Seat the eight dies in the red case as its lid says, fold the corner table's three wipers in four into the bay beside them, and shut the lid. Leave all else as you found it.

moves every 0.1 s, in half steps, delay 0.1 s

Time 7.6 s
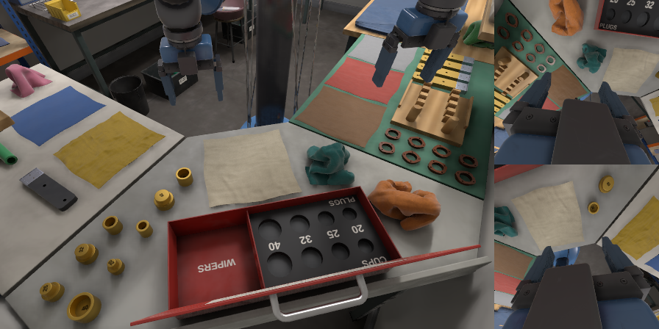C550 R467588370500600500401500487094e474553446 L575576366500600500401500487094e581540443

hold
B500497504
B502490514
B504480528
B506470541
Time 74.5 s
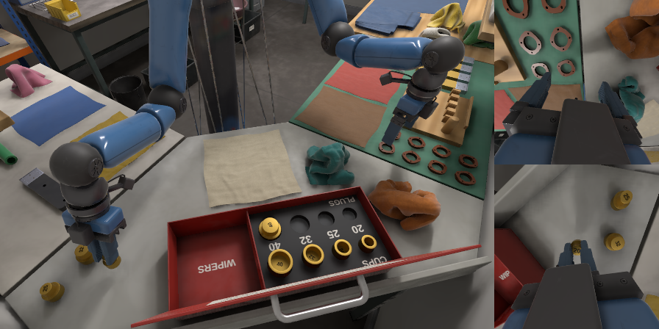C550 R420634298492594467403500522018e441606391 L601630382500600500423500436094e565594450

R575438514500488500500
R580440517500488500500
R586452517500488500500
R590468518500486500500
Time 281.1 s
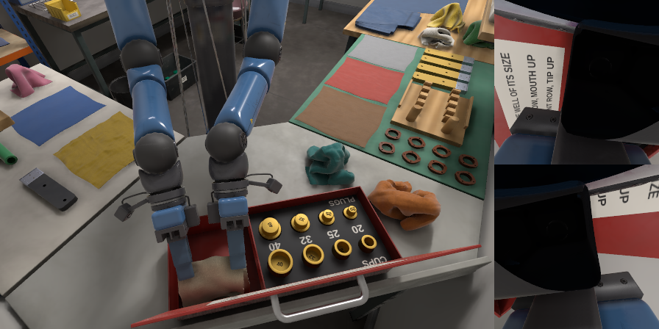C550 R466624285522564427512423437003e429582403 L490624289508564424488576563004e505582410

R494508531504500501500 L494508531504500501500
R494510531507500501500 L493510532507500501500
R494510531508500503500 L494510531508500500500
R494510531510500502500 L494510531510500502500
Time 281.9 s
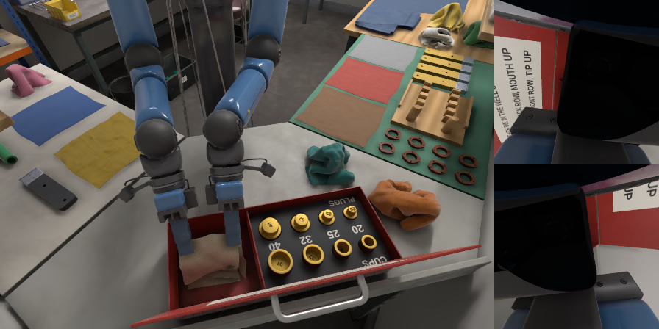C550 R464628298520573435514432428003e427588412 L487628302507573432486568572004e506588419

hold
L500500500
hold
hold
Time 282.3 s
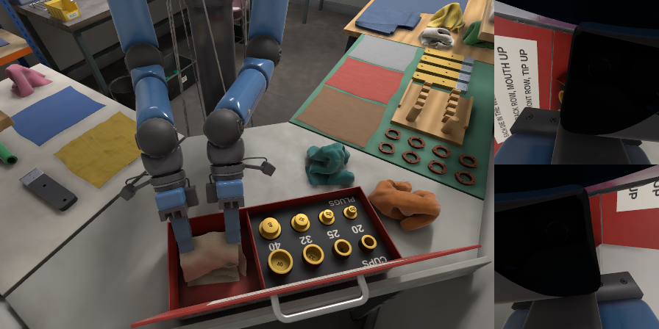C550 R464629299520574436515433427003e427589412 L487629303506574433486567573004e506588419

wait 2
R499498501
R499502501503500500500 L500502500503500500500
R500508500507500501500 L500506500507500501500
R500512497510500502500 L500512500510500502500
R500514497511500503500 L500516500513500502500
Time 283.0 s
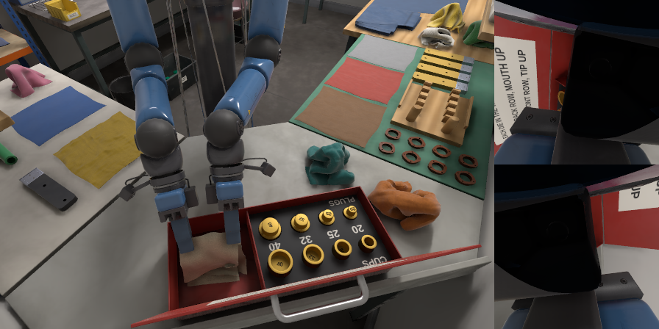C550 R464630299519576437515435426003e427588411 L487629303506575435485565574004e506588418

R500516500511500503500 L501516501514500503500
R501514501513500502500 L501514501513500504500
R500514503513500502500 L500514503511500503500
R499516504514500503500 L499516504513500502500
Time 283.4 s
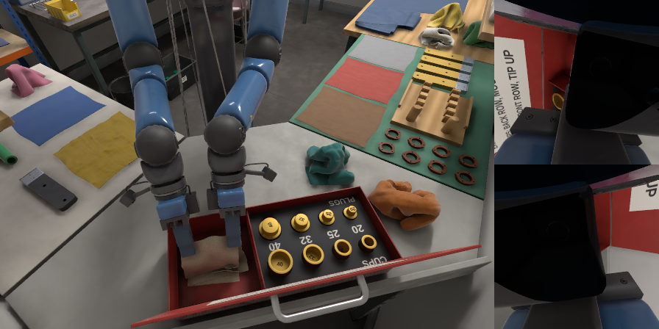C550 R464633298518581444516442420003e428585407 L487633303504581442484558580004e506585414

R497514506514500503500 L499516504514500503500
R497514508514500503500 L499516507514500503500
R497516508511500503500 L499514507513500502500
R498516510511500503500 L498516510513500502500
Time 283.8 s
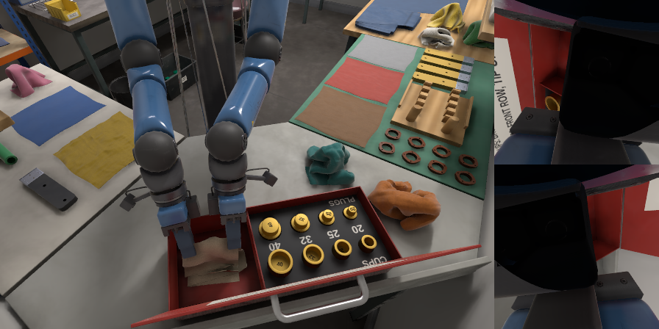C550 R463636300517587453517451415003e429582403 L487637304503587450483549585004e505582411

R498514510513500502500 L498514510514500503500
R498514510514500503500 L498514510514500503500
R497516508514500503500 L498516510514500503500
R499516507513500502500 L498516510513500504500
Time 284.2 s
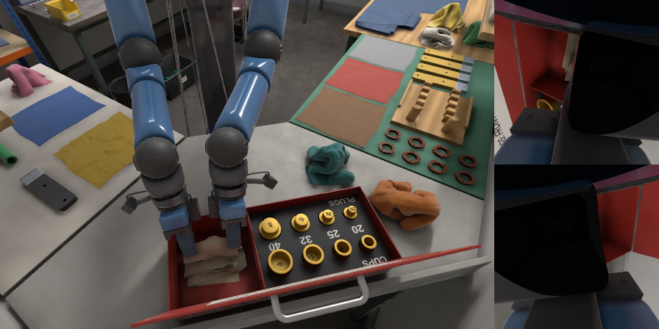C550 R463640302515591461518459410003e430580400 L486640306501591459483540590004e505580407

R498516510514500503500 L498516510511500503500
R497514511513500504500 L498516510513500502500
R497514511511500503500 L498514510514500503500
R498516510513500502500 L498514510514500503500
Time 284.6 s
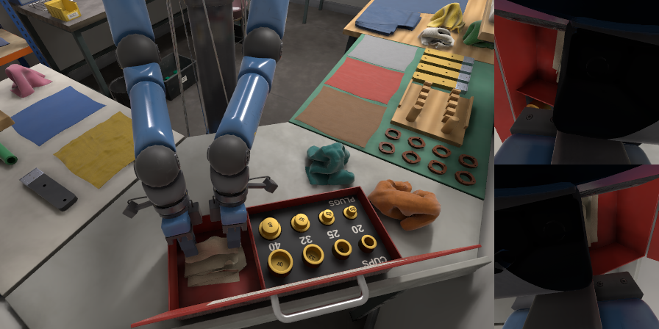C550 R463644304513595471518469407003e431576396 L486644308499595468482531593004e505576404

R498516510514500503500 L498514510513500502500
R497514508511500503500 L498514510510500502500
R499510507507500501500 L499508507507500501500
R499502504504500501500
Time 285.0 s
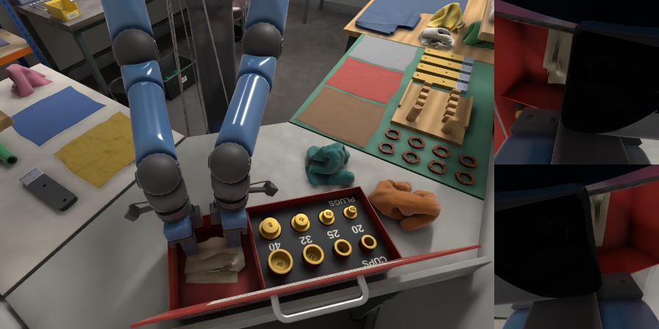C550 R462647306511597479519477404003e432571392 L486647310498597477481523596004e504572400

L500500503
hold
hold
hold
